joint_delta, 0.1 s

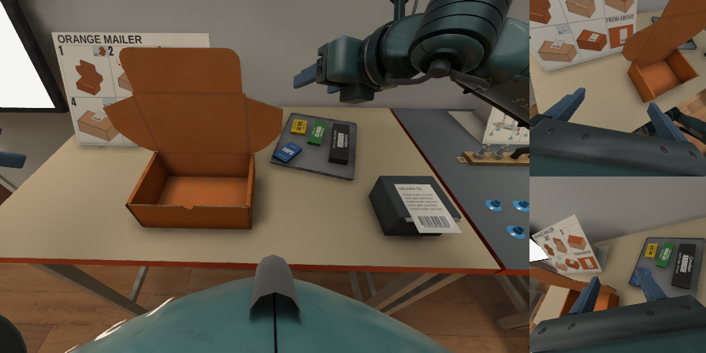R joints 82 44 -61 124 -122 73 66, 500 -78 256, 71 42 -56, 33 -91 -27, 64. L joints -18 66 57 116 -80 93 -20, 366 428 211, 55 -39 -74, -57 -82 0, 110. Torso joints 351. Base. Head 2 47. Camera 109 3 429, 68 2 -73, 3 -100 0

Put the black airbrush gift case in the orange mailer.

R488502457458457518512500 L501501501499501500501500 B500500500
